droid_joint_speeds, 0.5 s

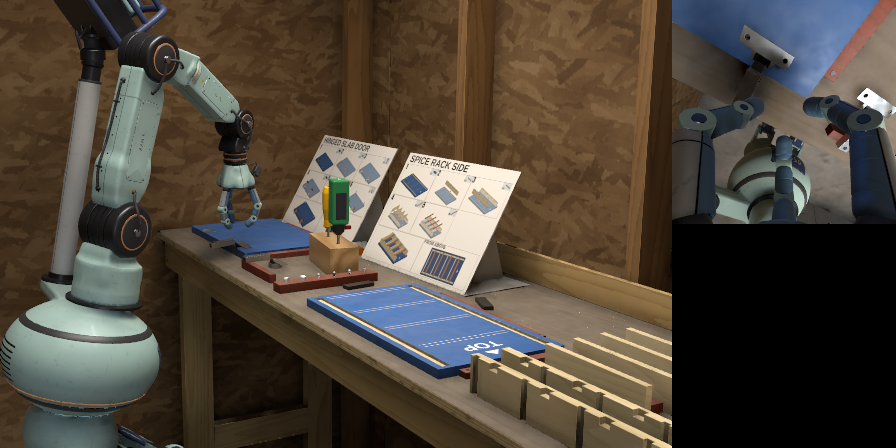R joints -29 -3 117 -4 53 121, 319 184 97, 2 5 -100, 1 -100 -5, 44, tips 0 -30 147, 26 15 147, -26 15 146. Torso joints 162. Base. Camera -548 -1992 548, 46 87 -19, 88 -47 0

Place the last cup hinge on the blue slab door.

[0.51, -0.12, 0.14, 0.07, -0.01, -0.54, 0.69, 0.000, 0.000, 0.000, 0.000, 0.000, 0.000, 0.000, 0.000, 0.000, 0.000, 0.000, 0.000, 0.000]
